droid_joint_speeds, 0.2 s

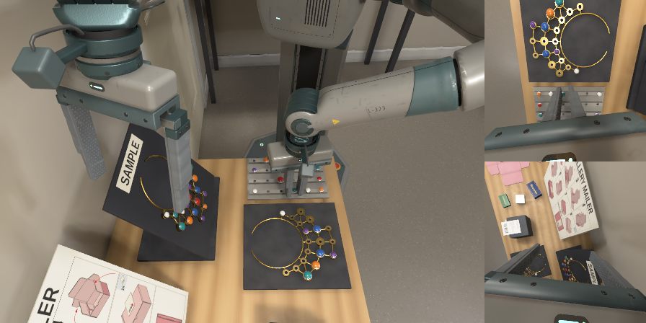R joints 103 0 -67 41 71 -103 38, 808 -30 352, 25 0 -97, 0 -100 0, 128. L joints 104 29 -119 113 92 -65 113, 539 129 39, 0 0 -100, 53 -85 0, 17. Torso joints 707. Base. Camera 961 211 697, -55 -28 -79, -40 91 -5

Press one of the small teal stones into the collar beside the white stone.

[0.00, 0.00, 0.00, 0.00, 0.00, 0.00, 0.00, 0.00, -0.03, 0.03, -0.03, 0.13, -0.11, 0.03, 0.60, 0.86, 0.000, 0.000, 0.000, 0.00]
